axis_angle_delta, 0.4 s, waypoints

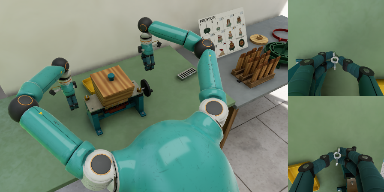R 576 -223 169, -10 0 -100, -99 3 10, 5, tips 0 -11 145, 12 13 147, -12 8 146. L 587 202 83, -9 0 -100, 99 -4 -9, 6, tips 0 12 145, 12 -12 147, -12 -10 146. Base. Camera -280 277 921, 62 -35 -70, -49 -87 -1

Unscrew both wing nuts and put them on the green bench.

right position: 2.3 -2.4 -9.2; rotation: -0.15 -0.12 0.98 1.0; gripper: 0.0; thumb: 0.0 2.0 -1.0; index: 0.0 -1.9 -0.9; middle: 0.0 -1.3 -0.6
left position: 0.5 0.7 -6.3; rotation: 0.07 -0.48 0.87 0.3; gripper: 0.0; thumb: 0.0 -1.4 -0.6; index: 0.0 1.3 -0.6; middle: 0.0 0.8 -0.3
base: 0.0 0.0 0.0
